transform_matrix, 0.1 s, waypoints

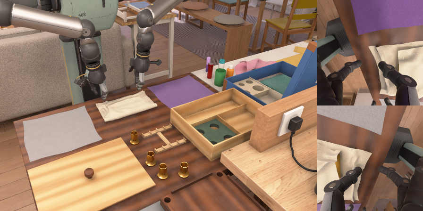R 451 -134 848, -13 12 -98, -96 -25 10, 35, tips 0 -27 145, 23 101 131, 0 26 146, -23 98 133. L 464 58 849, -15 -11 -98, 94 -34 -10, 36, tips 0 27 145, 23 -102 129, 0 -26 146, -23 -102 129. Base. Camera 1503 -515 1505, -70 46 -55, 55 83 0
right matrix: 0.232 -0.963 -0.135 0.451 -0.961 -0.248 0.119 -0.134 -0.148 0.102 -0.984 0.848; gripper: 0.035; thumb: 0.000 -0.027 0.145; index: 0.023 0.101 0.131; middle: 0.000 0.026 0.146; ring: -0.023 0.098 0.133
left matrix: 0.320 0.936 -0.145 0.464 0.935 -0.337 -0.110 0.058 -0.152 -0.101 -0.983 0.849; gripper: 0.036; thumb: 0.000 0.027 0.145; index: 0.023 -0.102 0.129; middle: 0.000 -0.026 0.146; ring: -0.023 -0.102 0.129
base: 0.000 0.000 0.000

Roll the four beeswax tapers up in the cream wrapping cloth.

right matrix: 0.036 -0.990 -0.134 0.439 -0.985 -0.058 0.165 -0.133 -0.171 0.125 -0.977 0.839; gripper: 0.037; index: 0.023 0.102 0.130; ring: -0.023 0.102 0.129
left matrix: 0.127 0.981 -0.148 0.453 0.977 -0.150 -0.153 0.059 -0.172 -0.126 -0.977 0.841; thumb: 0.000 0.028 0.145; index: 0.023 -0.102 0.130; ring: -0.023 -0.103 0.129
